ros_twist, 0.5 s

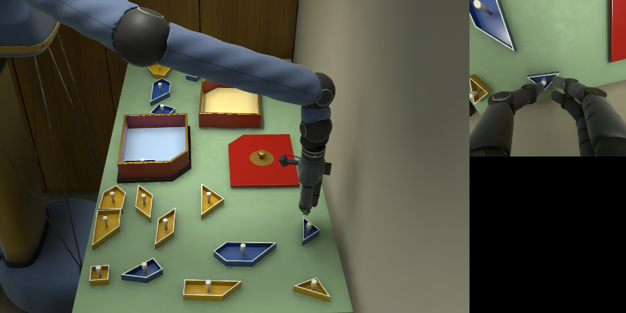R 907 -569 908, 3 1 -100, 32 95 2, 13, tips 0 -18 177, 15 18 178, -15 17 178. Base. Camera 633 -1665 1955, 5 78 -62, 100 -5 2

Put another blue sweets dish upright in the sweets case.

twist: {linear: {x: 0.059, y: -0.034, z: 0.003}, angular: {x: 0.02, y: -0.01, z: -0.25}}
gripper: {position: 0.013}
thumb: {thumb_x: 0.000, thumb_y: 0.000, thumb_z: 0.000}
index: {index_x: 0.000, index_y: 0.000, index_z: 0.000}
middle: {middle_x: 0.000, middle_y: 0.000, middle_z: 0.000}
cmd_vel: {linear: {x: 0.000, y: 0.000}, angular: {z: -0.002}}
